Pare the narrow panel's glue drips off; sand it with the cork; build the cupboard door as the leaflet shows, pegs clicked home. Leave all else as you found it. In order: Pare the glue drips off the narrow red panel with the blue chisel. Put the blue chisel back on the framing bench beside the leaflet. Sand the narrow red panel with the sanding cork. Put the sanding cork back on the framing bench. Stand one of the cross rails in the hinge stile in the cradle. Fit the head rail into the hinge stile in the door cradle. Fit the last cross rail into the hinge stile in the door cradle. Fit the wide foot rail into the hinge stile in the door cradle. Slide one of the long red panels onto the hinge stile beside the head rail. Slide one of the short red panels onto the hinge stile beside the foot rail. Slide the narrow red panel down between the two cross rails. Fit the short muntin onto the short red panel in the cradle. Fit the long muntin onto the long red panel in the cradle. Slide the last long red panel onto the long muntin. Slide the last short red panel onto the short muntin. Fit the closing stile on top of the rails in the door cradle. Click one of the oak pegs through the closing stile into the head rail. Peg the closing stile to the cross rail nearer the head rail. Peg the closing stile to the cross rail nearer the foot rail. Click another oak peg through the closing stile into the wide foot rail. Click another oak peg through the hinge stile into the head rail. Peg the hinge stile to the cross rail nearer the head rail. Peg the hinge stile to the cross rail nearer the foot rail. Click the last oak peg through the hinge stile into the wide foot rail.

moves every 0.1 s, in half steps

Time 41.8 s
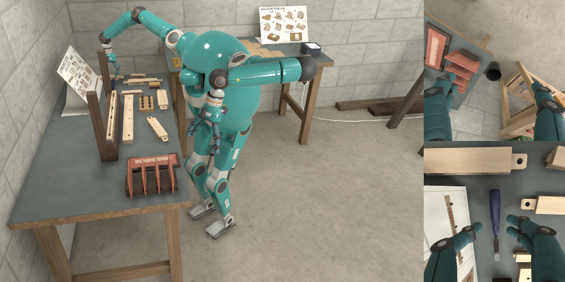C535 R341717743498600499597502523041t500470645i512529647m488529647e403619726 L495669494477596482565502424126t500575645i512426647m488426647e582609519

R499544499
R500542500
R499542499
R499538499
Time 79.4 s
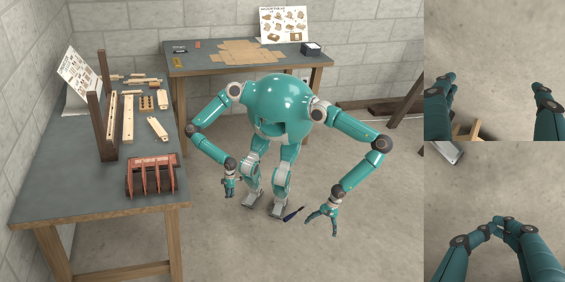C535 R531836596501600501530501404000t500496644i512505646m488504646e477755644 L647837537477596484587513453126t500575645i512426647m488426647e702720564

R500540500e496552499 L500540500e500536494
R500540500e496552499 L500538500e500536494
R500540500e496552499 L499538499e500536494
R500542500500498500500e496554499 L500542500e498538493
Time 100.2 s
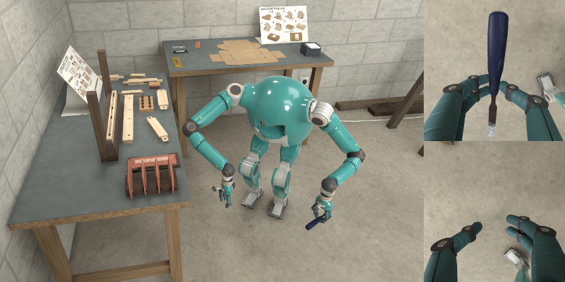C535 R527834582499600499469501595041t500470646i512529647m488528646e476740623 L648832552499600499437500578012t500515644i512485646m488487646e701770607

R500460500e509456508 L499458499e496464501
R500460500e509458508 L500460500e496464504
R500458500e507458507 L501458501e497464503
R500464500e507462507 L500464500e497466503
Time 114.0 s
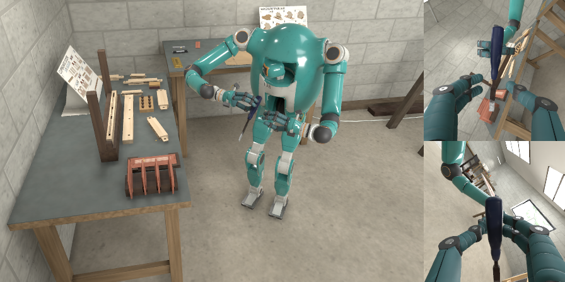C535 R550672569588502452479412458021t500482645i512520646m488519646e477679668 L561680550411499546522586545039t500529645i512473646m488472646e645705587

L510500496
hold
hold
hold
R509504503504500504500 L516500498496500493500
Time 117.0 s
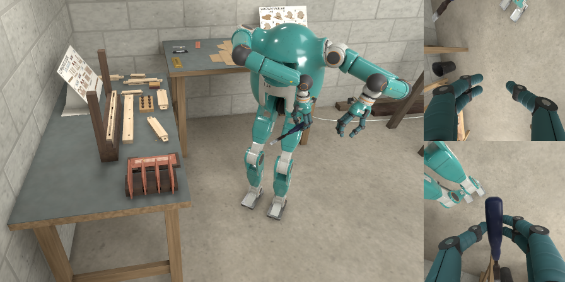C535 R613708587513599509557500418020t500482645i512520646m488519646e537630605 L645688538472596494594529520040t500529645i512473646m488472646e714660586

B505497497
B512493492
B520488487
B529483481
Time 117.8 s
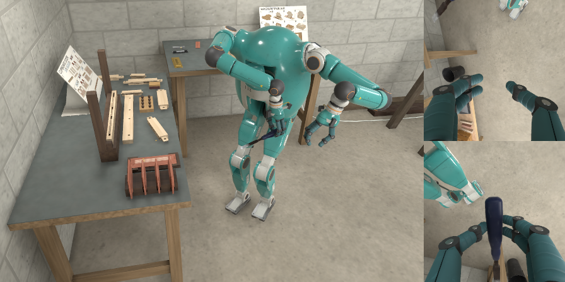C535 R576708571514599508547500412020t500482645i512520646m488519646e507630600 L602688519471596498595529509040t500529645i512473646m488472646e681661562

B554467464
B556465462
B557464462
B557464462
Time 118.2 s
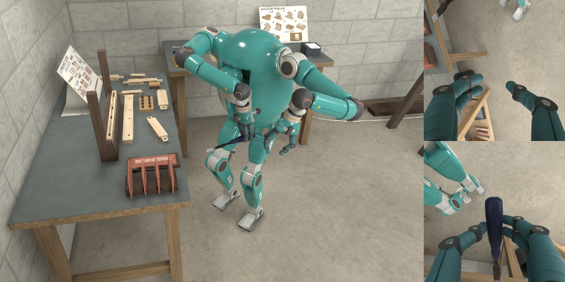C535 R544708562515599506538500407020t500482645i512520646m488519646e474630597 L565688507471596501596529499040t500529645i512473646m488472646e643661539

B555466463
B552468465
B547471469
B542474472
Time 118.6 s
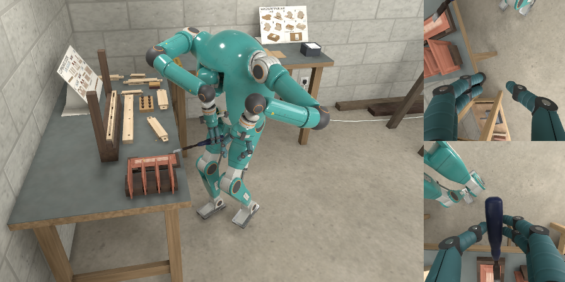C535 R505708555516599504527500404020t500482645i512520646m488519646e443630598 L519688498472596504595528488040t500529645i512473646m488472646e605660522

B536478476
B529483481
B521488486
B513492491
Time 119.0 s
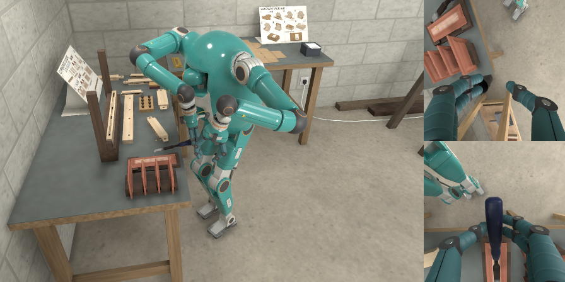C535 R487708553516599504521500402020t500482645i512520646m488519646e425630600 L498688496472596505594528483040t500529645i512473646m488472646e582660514

hold
hold
hold
hold
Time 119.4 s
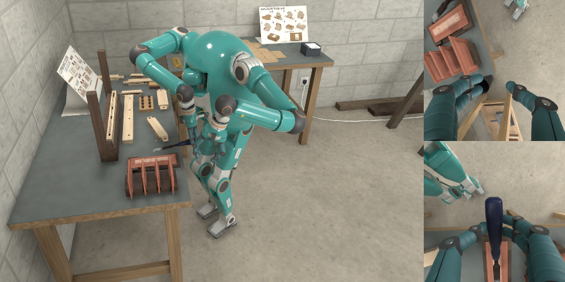C535 R487708553516599503521500402020t500482645i512520646m488519646e424630600 L498688496472596505594529482040t500529645i512473646m488472646e580660514

hold
hold
hold
hold
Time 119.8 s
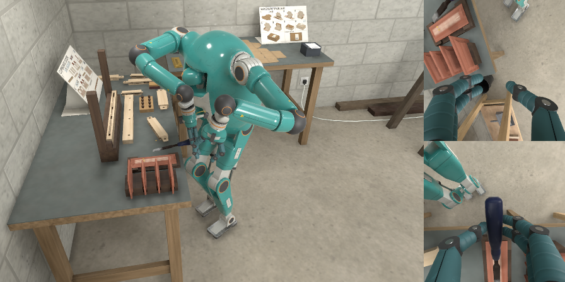C535 R487708553516599503521500402020t500482645i512520646m488519646e424630600 L497688496472596505594529482040t500529645i512473646m488472646e580661514

R503508497
R506516497
R506518497
R504514496
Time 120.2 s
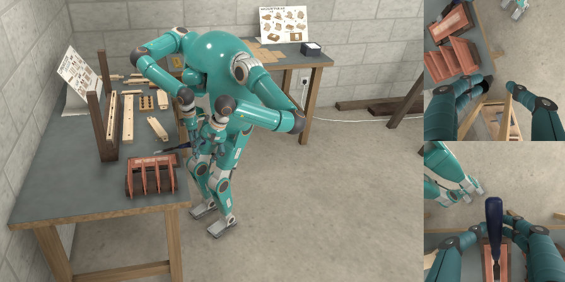C535 R488711552516599504521500402020t500482645i512520646m488519646e425632599 L497688496472596505594529482040t500529645i512473646m488472646e580661514

R501508499500498500500
hold
R500500500
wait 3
R494514500
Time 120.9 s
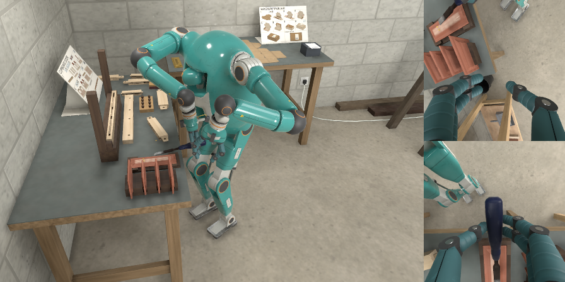C535 R488712552516599504522500402020t500482645i512520646m488519646e425633599 L497688496472596505594529482040t500529645i512473646m488472646e580661514

R486528500500502500500
R484534499499502499500
R486532497
R492528500
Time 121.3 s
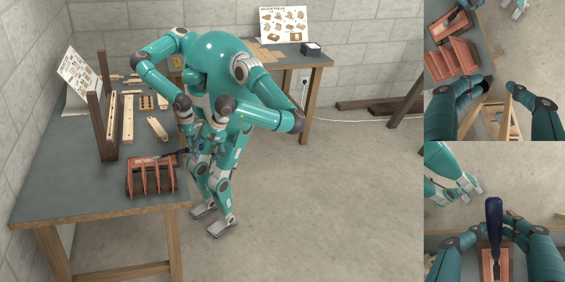C535 R485719552517598503521499402020t500482645i512520646m488519646e424638600 L497688496472596505594529482040t500529645i512473646m488472646e580661514

R494522500
R489514497
R482510496
R474506495
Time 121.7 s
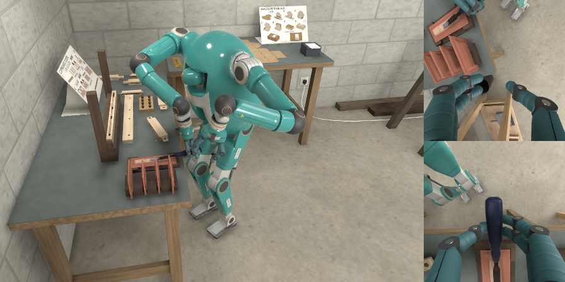C535 R482723552517599503521499402020t500482645i512520647m488519646e423640601 L497688496472596505594529482040t500529645i512473646m488472646e580661514

R473502496
R472500495e487494507
R472500495
R472500495
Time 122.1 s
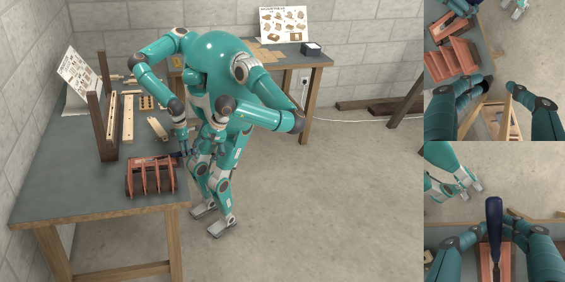C535 R477723550517599503521499402020t500482645i512520647m488519646e420640602 L497688496472596505594529482040t500529645i512473646m488472646e580660514

R465502494
R460502492
R466500495
R466498495
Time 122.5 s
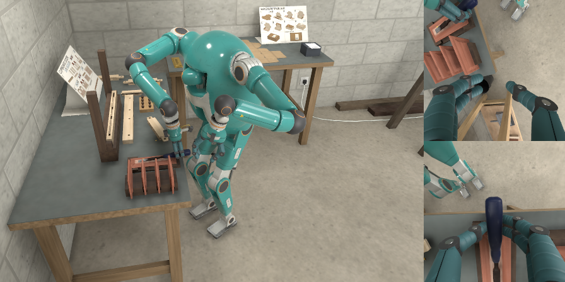C535 R469724549517599502521499402020t500482645i512520647m488519646e417640604 L497688496472596505594529482040t500529645i512473646m488472646e580661514

R465498494
R465498494
R467496493
R482498496
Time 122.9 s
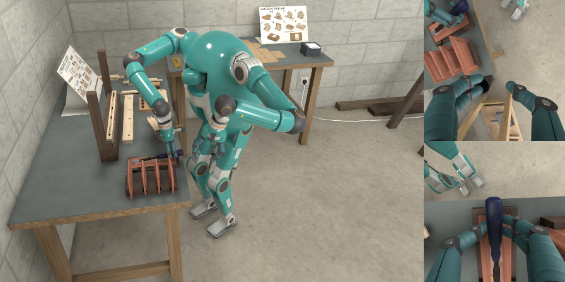C535 R463723548516599502521499402020t500482645i512520647m488519646e414641606 L497688496472596505594529482040t500529645i512473646m488472646e580661514

hold
hold
hold
R497480500
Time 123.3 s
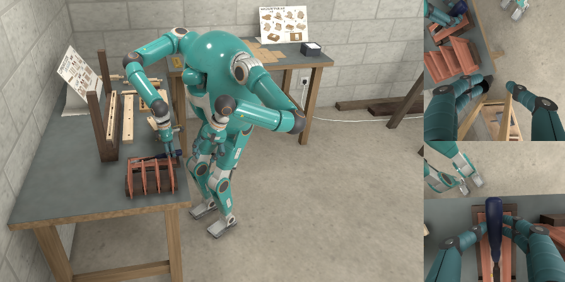C535 R461723547517599502521499402020t500482645i512520646m488519646e414641606 L497688496472596505594529482040t500529645i512473646m488472646e580661514

R496460504
R503446525e482456513
R513444544e476450519
R515450542e479458519
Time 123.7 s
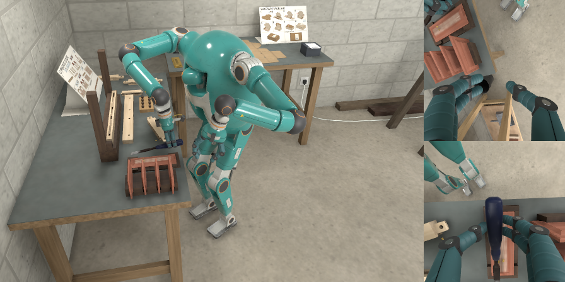C535 R462711554517599502521498402020t500482645i512520646m488519646e410632609 L497688496472596505594529482040t500529645i512473646m488472646e580660514

R512466534
R506482517
hold
hold
hold
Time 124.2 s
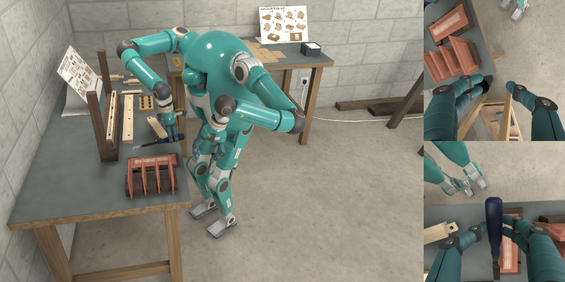C535 R464708557517599502521499402020t500482645i512520646m488519646e408629611 L497688496472596505594529482040t500529645i512473646m488472646e580661514

R520504494
R541512487
R562520479500500497500
R572526478
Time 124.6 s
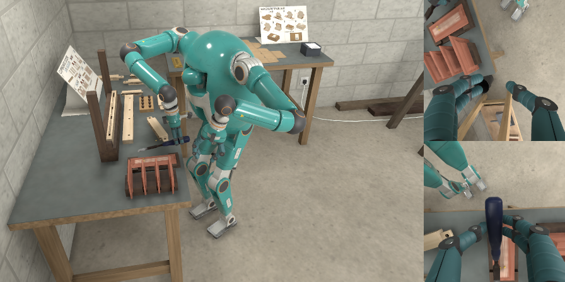C535 R472711554518598503521499402020t500482645i512520646m488519646e413632607 L497688496472596505594529482040t500529645i512473646m488472646e580660514

R559534482
R535538490e531520480
R514534497e515514490
R499526499
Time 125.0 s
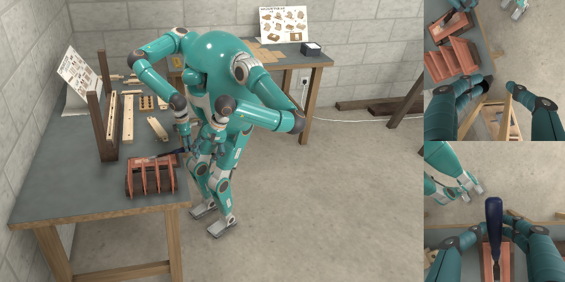C535 R481718552518598503521499402020t500482645i512520646m488519646e421637602 L497688496472596505594529482040t500529645i512473646m488472646e580661514

R489518497
R484512496
R476508496
R470502496t500526488i500476490m500476489
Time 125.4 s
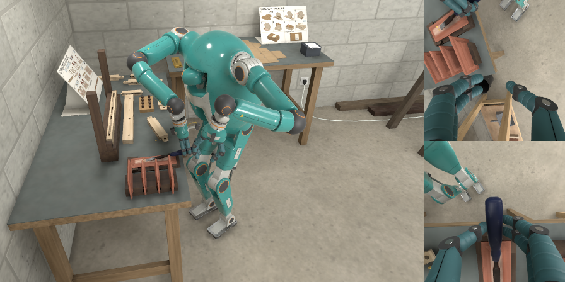C535 R477722551518598503521499402020t500482645i512520646m488519646e419639602 L497688496472596505594529482040t500529645i512473646m488472646e580661514

R467500493
R467500493
R469500495
R469498495
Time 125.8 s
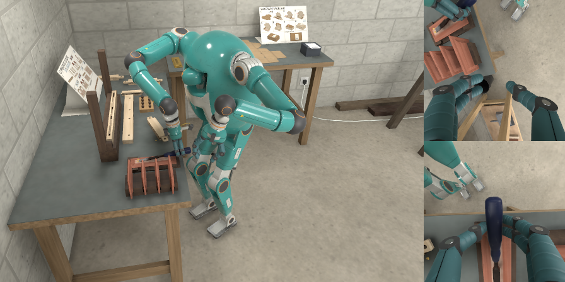C535 R470722550518598502521499402020t500481645i512519646m488518646e416639605 L497688496472596505594529482040t500529645i512473646m488472646e580661514

R474484495
R480466500
R490450519
R496442535e473452522
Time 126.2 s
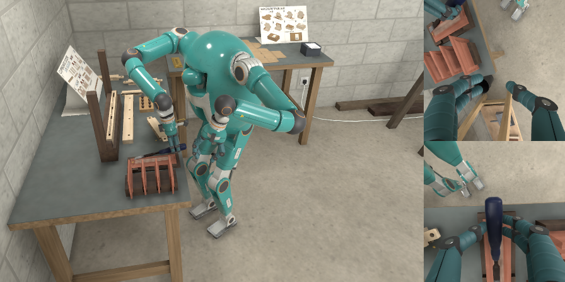C535 R466715551518598502521498402020t500481645i512519646m488518646e412635607 L497688496472596505594529482040t500529645i512473646m488472646e580661514

R501448537e478454520
R502464530
R502482518
hold
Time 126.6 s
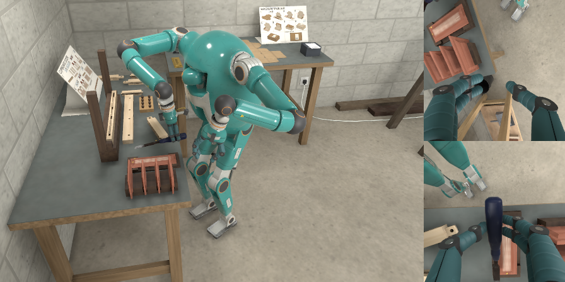C535 R466707557518598502521498402020t500481645i512519646m488518646e408628611 L497688496472596505594529482040t500529645i512473646m488472646e580661514

hold
hold
hold
hold
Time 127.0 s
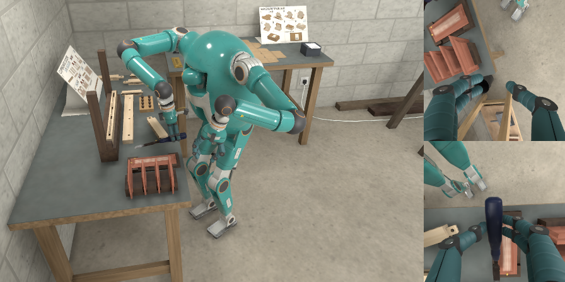C535 R466707557518598502521499402020t500481645i512519646m488518646e408628611 L497688496472596505594529482040t500529645i512473646m488472646e580661514

hold
hold
hold
hold
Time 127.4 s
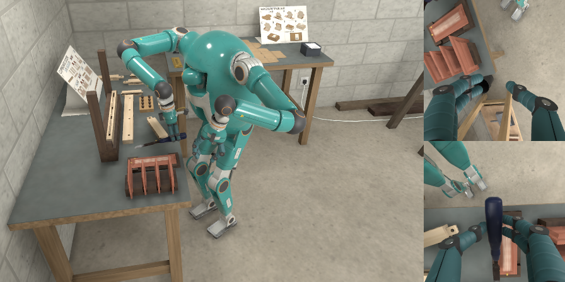C535 R466707557518598502521499402020t500481645i512519646m488518646e408628611 L497688496472596505594529482040t500529645i512473646m488472646e580660514

R493498507499494501500
R486496514500486503500
R474492524499478504500
R465490533496468504500
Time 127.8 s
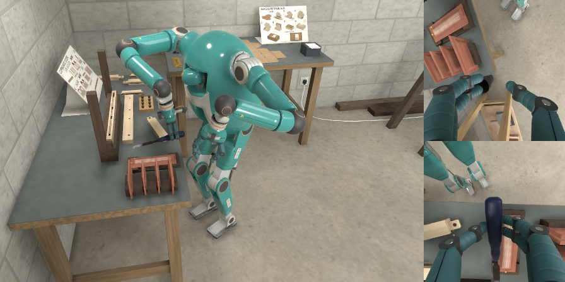C535 R464707559516599503528499404020t500481645i512519646m488518646e406627613 L497688496472596505594529482040t500529645i512473646m488472646e580660514

R457490542496460504500
R450490549496454504500
R446488553496452501500e458482554
R447488555496452501500
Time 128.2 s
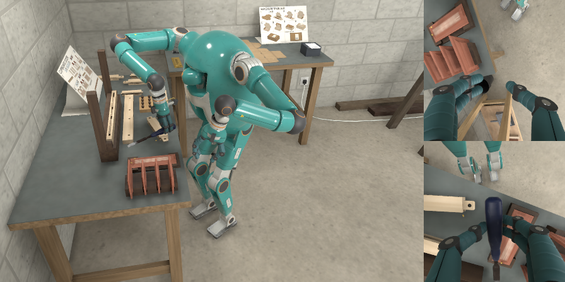C535 R452704571512599503561495421020t500481645i512519646m488518646e397624624 L497688496472596505594529482040t500529645i512473646m488472646e580661514

R447486555496450501500
R446486553496450501500
R446488553497450503500
R447488555497450503500
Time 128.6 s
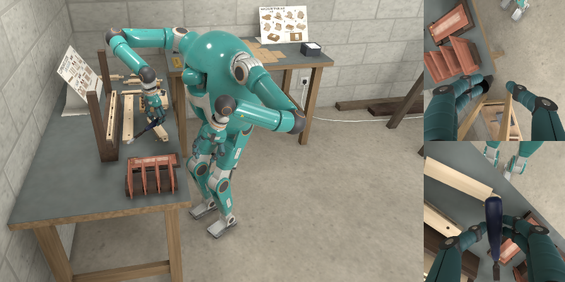C535 R439701582509600502586493449020t500481645i512519646m488518646e389622638 L497688496472596505594529482040t500529645i512473646m488472646e580661514

R447488555499450501500
R446488553499450501500e480484570
R446488553499450501500
R446486553500450503500
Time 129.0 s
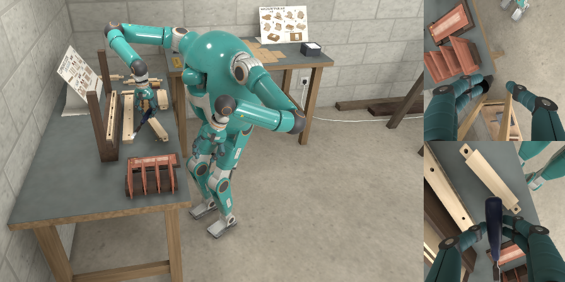C535 R427699594506600502599494485020t500481645i512519646m488518646e384620654 L497688496472596505594529482040t500529645i512473646m488472646e580661514

R446488556500450503500
R446488553497450503500
R447488552499450501500
R447486555500450503500
